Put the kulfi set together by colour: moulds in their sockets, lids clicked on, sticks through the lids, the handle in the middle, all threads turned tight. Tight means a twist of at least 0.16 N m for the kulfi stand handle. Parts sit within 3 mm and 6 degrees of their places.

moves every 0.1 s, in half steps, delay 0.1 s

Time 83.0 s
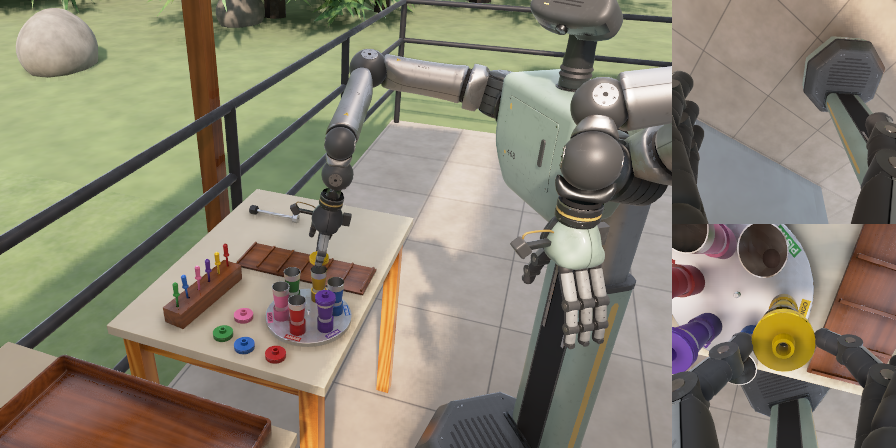C530 R492704564481598500500500600046t500467645i523591638m500531646r477591638e523600627 L585634425501600500476500597126t500576645i523426647m500426647r477426647e659548436

R501516492516500502500t500507498i500493504r500493504
R501520492516500502500i500493504m500489498r500493504
R502522494512500503500i500494503r500493504
R502520501i500495503r500494503
R502514507
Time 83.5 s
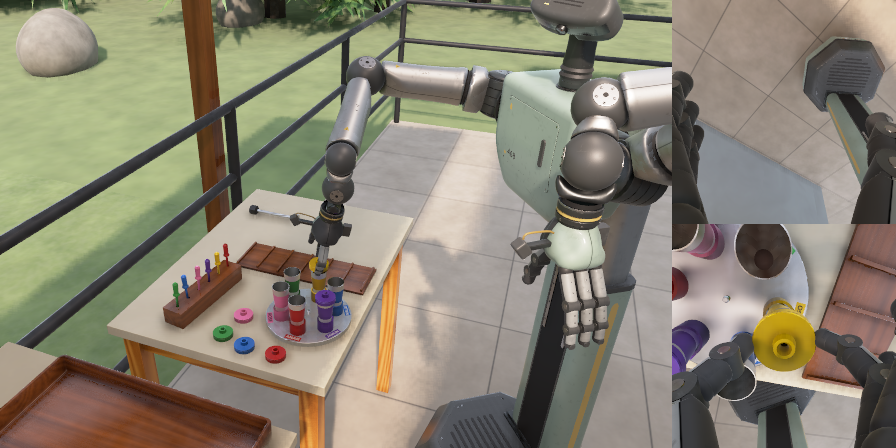C530 R492709562480597513500487599044t500468645i523581643m500530646r477582643e521603615 L585634424501600500476500597126t500576645i523426647m500426647r477426647e659548436

R501506509496500500500
R502506507487500499500i500498501r500498501
R502506507481500499500
R502510507483500500500
R502510505487498501500
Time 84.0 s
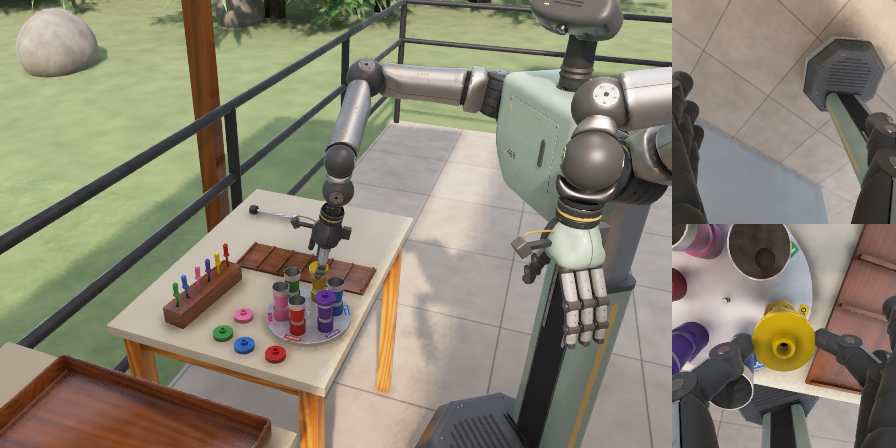C530 R492712564480598502500497600044t500468645i523578645m500530646r477578645e522605624 L585634425501600500476500597126t500576645i523426647m500426647r477426647e659548436

hold
R502502501498500499500
hold
hold
Rt500505499m500492499
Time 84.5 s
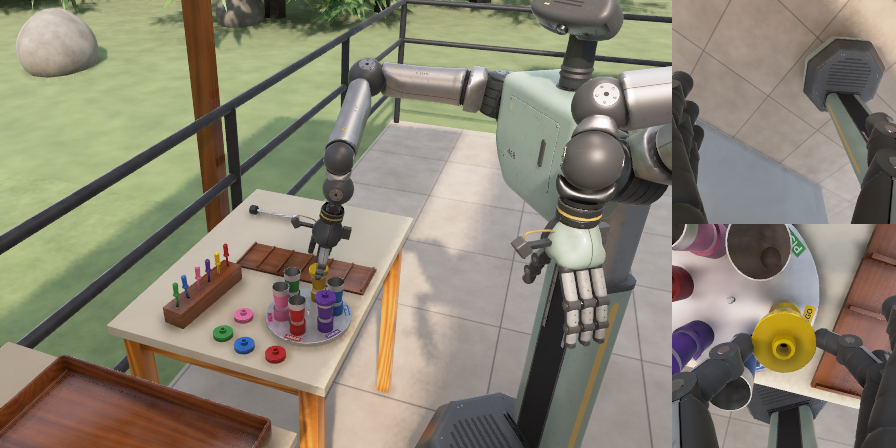C530 R492713564480598499499500600044t500468644i523578645m500530646r477578645e522605626 L585634424501600500476500597126t500576645i523426647m500426647r477426647e659548436

Rt500502500m500497500
Rt500499500m500501500
hold
Rt500499500
Rt500499500m500501500
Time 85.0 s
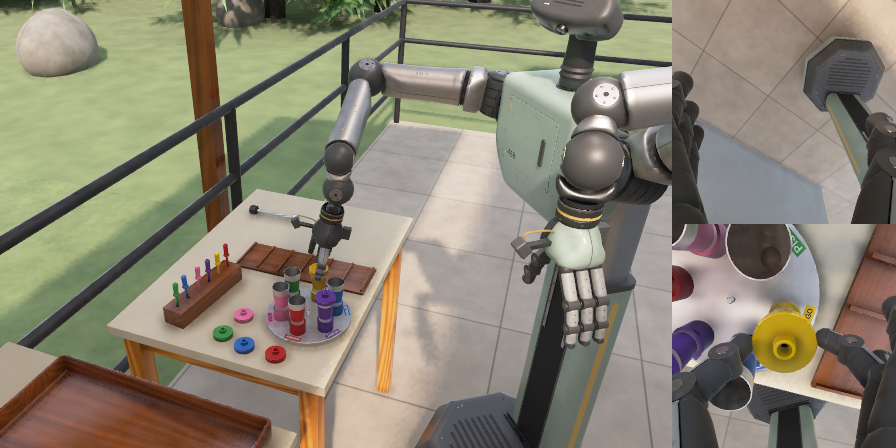C530 R492713564480598499499500600048t500467645i523578645m500532647r477578645e522606626 L585634425501600500476500597126t500576645i523426647m500426647r477426647e659548436

Rt500496500m500503500
R503498503t500492500i500508496m500507500r500508496
Rt500494500i500514492m500506500r500514492
Ri500514492r500514492
R502494501i500513491m500501500r500513491
